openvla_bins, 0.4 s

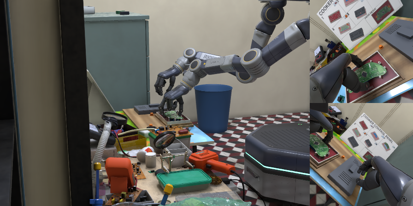R 42 -48 2386, -23 97 9, -85 -15 -50, 14, tips 15 33 124, 24 61 125, 6 62 125, -10 40 66, -21 39 60. L 75 50 2181, -2 98 22, 97 -3 24, 57, tips 15 -11 124, 23 -82 125, 6 -83 125, -10 -41 62, -22 -40 56. Base. Camera 903, -2 -97 -23

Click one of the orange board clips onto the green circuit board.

127 128 127 128 128 128 39 128 126 128 128 129 128 128 128 128 128 129 128 129 128 128 128 119 125 128 128 128 153 128 128 128 128 128 128 128 128 128 128 128 130 128 128 130 128 128 128
